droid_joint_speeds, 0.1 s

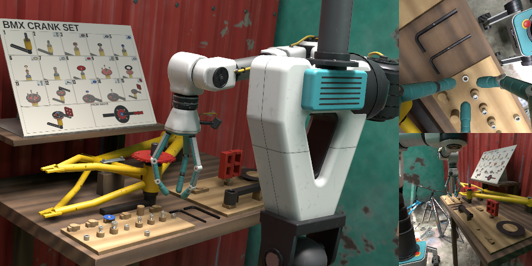R joints 98 34 -98 132 88 -84 -30, 427 -28 78, 0 0 -100, -62 78 0, 34, tips 0 -22 200, 21 12 200, -20 12 199. Torso joints 307. Base. Camera -675 800 531, 76 -61 -22, -60 -79 11

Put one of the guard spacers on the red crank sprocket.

[-0.05, 0.02, -0.04, 0.00, -0.08, 0.02, -0.01, 0.85, 0.000, 0.024, 0.000, 0.015, 0.000, 0.000, 0.032, -0.019, 0.000, 0.000, 0.000, 0.000, 0.00]
